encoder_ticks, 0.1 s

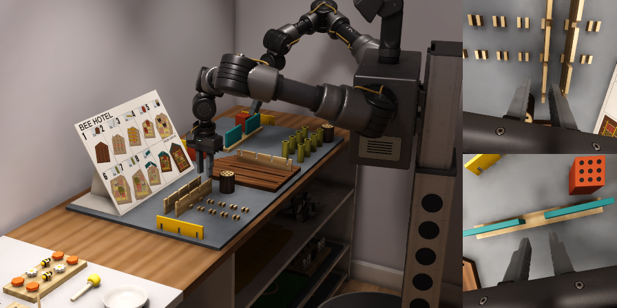R joints 119 46 -125 116 -66 -7 -12, 544 -354 884, 33 -7 -94, -21 -98 0, 26. L joints 110 21 -119 93 -67 18 48, 563 194 858, 0 -1 -100, 92 -39 0, 26. Torso joints 620. Base. Camera -46 2056 1681, 25 -90 -36, -96 -27 0
3404,2573,631,3363,1296,1968,1912,26,3301,2287,693,3105,1283,2249,2591,26,620,0,0,2048

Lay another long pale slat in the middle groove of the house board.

3404,2573,631,3362,1296,1968,1912,26,3292,2311,684,3067,1270,2251,2620,26,620,0,0,2048
